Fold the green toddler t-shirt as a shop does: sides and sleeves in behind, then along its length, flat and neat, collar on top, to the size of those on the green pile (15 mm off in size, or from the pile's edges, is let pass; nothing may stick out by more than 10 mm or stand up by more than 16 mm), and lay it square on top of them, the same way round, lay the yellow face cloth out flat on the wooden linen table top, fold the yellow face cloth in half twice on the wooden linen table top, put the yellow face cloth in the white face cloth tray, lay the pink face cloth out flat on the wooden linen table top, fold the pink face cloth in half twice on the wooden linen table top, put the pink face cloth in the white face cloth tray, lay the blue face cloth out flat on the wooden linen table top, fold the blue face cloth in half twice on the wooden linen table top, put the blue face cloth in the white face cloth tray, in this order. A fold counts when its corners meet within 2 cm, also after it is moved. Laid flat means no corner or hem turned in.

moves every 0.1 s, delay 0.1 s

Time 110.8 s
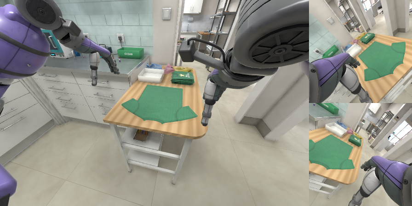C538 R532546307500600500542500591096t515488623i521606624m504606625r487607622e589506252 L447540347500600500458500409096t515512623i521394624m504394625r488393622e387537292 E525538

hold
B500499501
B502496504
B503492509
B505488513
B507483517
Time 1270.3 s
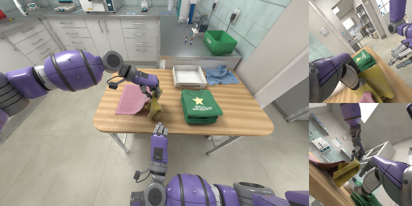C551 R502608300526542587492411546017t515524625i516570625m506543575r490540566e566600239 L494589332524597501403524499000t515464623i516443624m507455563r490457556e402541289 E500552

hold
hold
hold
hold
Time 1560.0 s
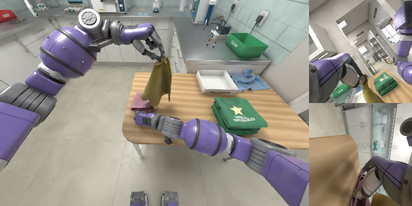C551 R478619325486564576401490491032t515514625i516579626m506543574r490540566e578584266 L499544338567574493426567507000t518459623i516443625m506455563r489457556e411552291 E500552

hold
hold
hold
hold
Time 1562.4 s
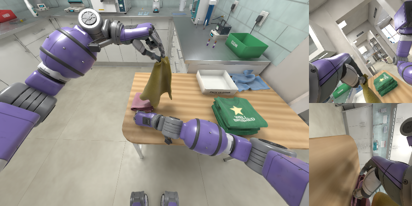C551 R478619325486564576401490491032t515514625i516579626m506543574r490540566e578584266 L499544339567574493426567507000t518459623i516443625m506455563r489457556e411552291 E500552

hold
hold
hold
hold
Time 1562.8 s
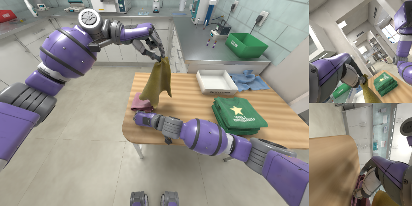C551 R478619325486564576401490491032t515514625i516579626m506543574r490540566e578584266 L499544338567574493426567507000t518459623i516443625m506455563r489457556e411552291 E500552

hold
hold
hold
hold
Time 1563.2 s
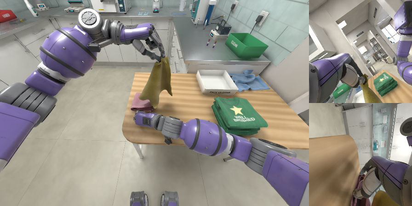C551 R478619325486564576401490491032t515514625i516579626m506543574r490540566e578584266 L499544338567574493426567507000t518459623i516443625m506455563r489457556e411552291 E500552

hold
hold
hold
hold
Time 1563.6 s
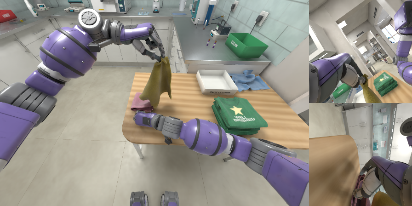C551 R478619325486564576401490491032t515514625i516579626m506543574r490540566e578584266 L499544338567574493426567507000t518459623i516443625m506455563r489457556e411552291 E500552

hold
hold
hold
hold
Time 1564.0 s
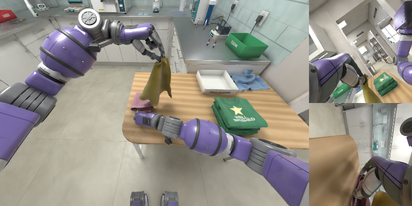C551 R478619325486564576401490491032t515514625i516579626m506543574r490540566e578584266 L499544338567574493426567507000t518459623i516443625m506455563r489457556e411552291 E500552

hold
hold
hold
hold
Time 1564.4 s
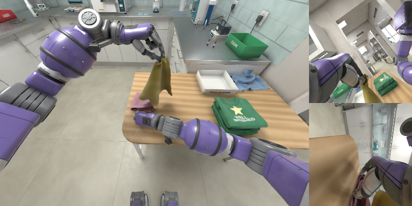C551 R478619325486564576401490491032t515514625i516579626m506543574r490540566e578584266 L499544338567574493426567507000t518459623i516443625m506455563r489457556e411552291 E500552

hold
hold
hold
hold
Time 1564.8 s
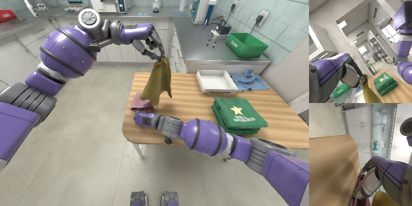C551 R478619325486564576401490491032t515514625i516579626m506543574r490540566e578584266 L499544338567574493426567507000t518459623i516443625m506455563r489457556e411552291 E500552

hold
hold
R501499500499502502500t500501500 L499499501
R502498500497505503500i500498500
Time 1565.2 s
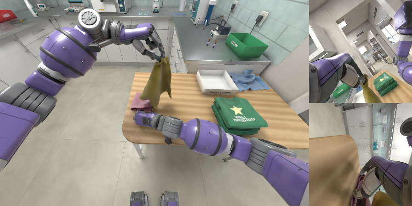C551 R478619325486564576401490491032t515514625i516579626m506543574r490540566e578584266 L499544338567574493426567507000t518459623i516443625m506455563r489457556e411552291 E500552

R503497499496507505500t500502500i500499500 L498498502
R503497499496507505500t500502500i500498500 L498498502
R503496500495508506500t500505499i500495499m501500499r500500499 L498498502
R504496500494509507500t500502500i500498500m501500500 L499498502
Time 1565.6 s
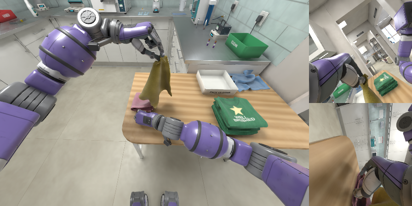C551 R480618324489567573402483501029t515516625i516577626m506543574r490540566e577587262 L498543339567574493426567507000t518459623i516443625m506455563r489457556e411552292 E500552

R504496500494510507500t500503499i500496499 L498498503
R504497500494510507500t500501500i499500500 L498498503
R504496501494511508500t500503500i500496500 L497498504
R504497501493511508500t500501500i500499500 L497497503
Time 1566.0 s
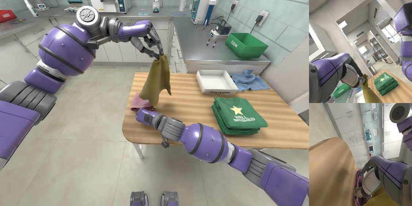C551 R481617324491572569404474515024t515519624i515574625m507543574r490540566e576590258 L497542340567574493426567507000t518459623i516443625m506455563r489457556e411551292 E500552

R505497501493512509500t500503500i500497500 L497497503
R505498501493512509500t500508499i500492499m500500498r500500498 L497497503
R504498501493513509500t499500500i500499500m499500500r500500501e491509487 L497497504
R504498502492513509500t500505499i500495499m500500499r500500499e490508488 L497497504
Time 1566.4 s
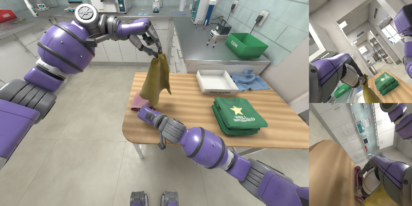C551 R483616324493577563412465532019t515523624i515570625m507543574r490540565e573594252 L496541342567574493426567507000t518459623i516443625m506455563r489457556e411550292 E500552

R504499502493512509500t500499501i500502501m500501501r500500501 L497498504
R504500502493512509500t500500501i500500501 L497498503
R504500502496511511500t500501500i500499500m500500501 L497497503500499499500
R504500502499511513500t500508499i500491498m500500499r500500499 L497497503
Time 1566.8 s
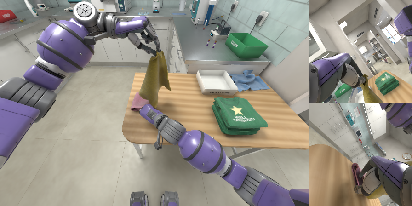C551 R485616325493583555424459551017t515524624i515569626m506544574r490540565e569597246 L495541343567574493426567507000t518459623i516443625m506455563r489457556e412550293 E500552

R504502503500510513500t500501500i500498500m500500501r500500501 L497498504
R504503504500510512500t500504499i500495499m500500499r500500499 L498497503
R504503505500510512500t500499501i500501501m500500501r500500501 L498497504
R504504504500509512500t500502500i500498500 L497497503
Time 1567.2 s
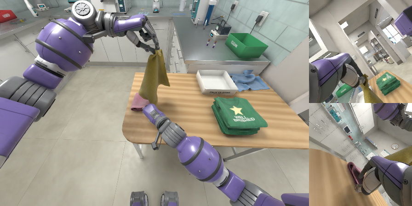C551 R486616326486582556441448562011t515528624i516564625m507544574r490540566e564601237 L494539345568574494427568506000t518459623i516443625m506455563r489457556e412549293 E500552

R503504504500508511500t500508498i501493498m500500498r500500499 L497497503
R503505504500508510500t500503500i500498500m500500501r500500501 L498498502
R503505504500508509500t500502500i500498500m499500500r500501500 L499498502
R503504504500507508500t500497501i499503501m500500502r500500501 L498498502
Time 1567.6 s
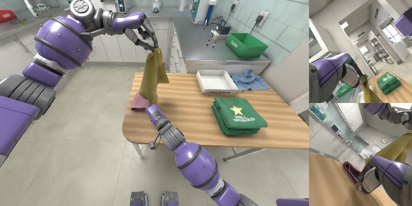C551 R487618328479579558460439569004t515533623i516560625m507543573r490540566e555604227 L493538346567574494427568506000t518459623i516443625m506455563r489457556e413548294 E500552

R502503504501506507500t500501500i500499500 L498498502
R501503504501505506500t501507498i501493498m500500498r500500498 L499499502
R499502504500503504500t500501500i500499500m499500500r500500499
R498500506t500505499i500496499m500500499r500500499
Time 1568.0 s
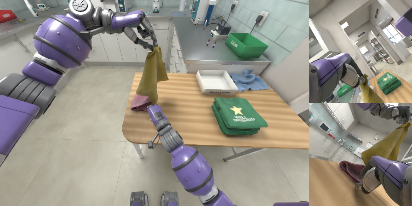C551 R488619330477577560470436571002t515534623i516559625m507543574r490540566e550604223 L492538347568573494427568506000t518459623i516443625m506455563r489457556e413547294 E500552

R498500507t499497501i499503501m500500501r500500501
R497500507i499504501
R497500506
R497500506t500498501
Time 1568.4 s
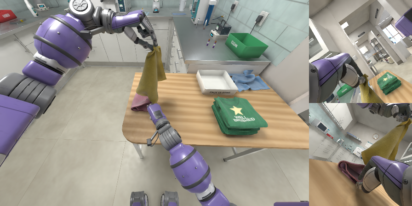C551 R487620333476577560472436571003t515534624i516560625m506543574r490540566e548605226 L492538347567574494427568506000t518459623i516443625m506455563r489457556e413547294 E500552

R498499505
R499498504
R499498502
R499498502
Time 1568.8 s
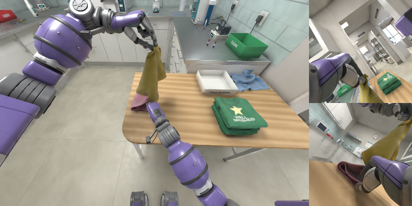C551 R486619334476577560472436571005t515532624i515561625m506543574r490540566e548605227 L492538347567574494427568506000t518459623i516443625m506455563r489457556e413547294 E500552

R499498503
R499499504
R499500504
R499500504
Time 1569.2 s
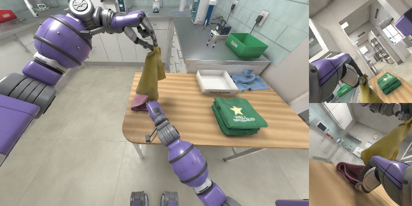C551 R486619335476577560472436571005t515532624i515561625m506543574r490540566e547605229 L492538347567574494427568506000t518459623i516443625m506455563r489457556e413547294 E500552

R499499503
hold
hold
hold
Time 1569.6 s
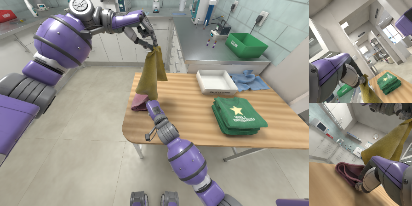C551 R485618337476577560472436571005t515532624i515561625m506543574r490540566e547605230 L492538347567574494427568506000t518459623i516443625m506455563r489457556e413547294 E500552

hold
hold
hold
hold
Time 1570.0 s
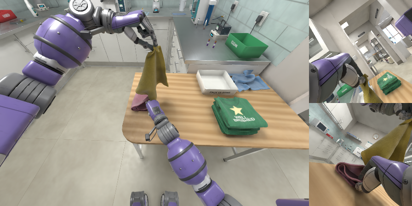C551 R485618337476577560472436571005t515532624i515561625m506543574r490540566e547605230 L492538347567574494427568506000t518459623i516443625m506455563r489457556e413547294 E500552

hold
hold
hold
hold
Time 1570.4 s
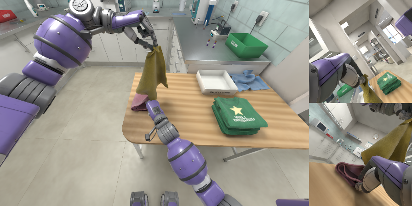C551 R485618337476577560472436571005t515532624i515561625m506543574r490540566e547605230 L492538347567574494427568506000t518459623i516443625m506455563r489457556e413547294 E500552

hold
hold
hold
hold
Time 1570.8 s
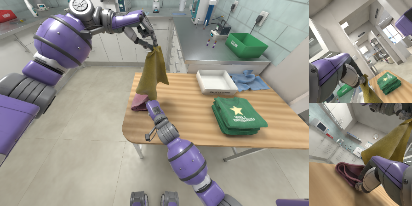C551 R485618337476577560472436571005t515532624i515561625m506543574r490540566e547605230 L492538347567574494427568506000t518459623i516443625m506455563r489457556e413547294 E500552

hold
hold
hold
hold
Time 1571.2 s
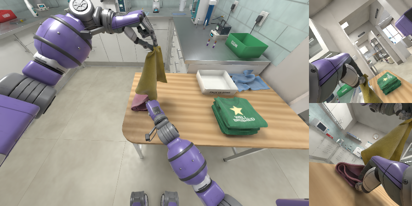C551 R485618337476577560472436571005t515532624i515561625m506543574r490540566e547605230 L492538347567574494427568506000t518459623i516443625m506455563r489457556e413547294 E500552

hold
hold
hold
hold
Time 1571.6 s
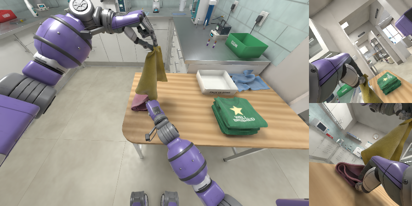C551 R485618337476577560472436571005t515532624i515561625m506543574r490540566e547605230 L492538347567574494427568506000t518459623i516443625m506455563r489457556e413547294 E500552

hold
hold
hold
hold
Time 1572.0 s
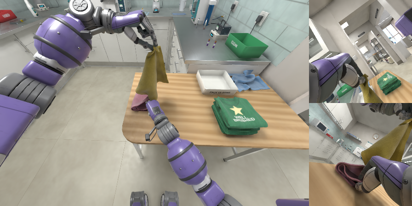C551 R485618337476577560472436571005t515532624i515561625m506543574r490540566e547605230 L492538347567574494427568506000t518459623i516443625m506455563r489457556e413547294 E500552

hold
hold
hold
hold
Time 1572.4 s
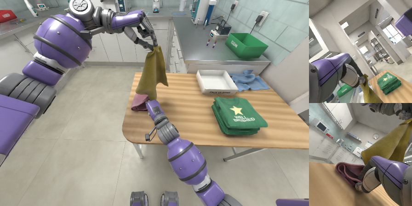C551 R485618337476577560472436571005t515532624i515561625m506543574r490540566e547605230 L492538347567574494427568506000t518459623i516443625m506455563r489457556e413547294 E500552

hold
hold
hold
hold
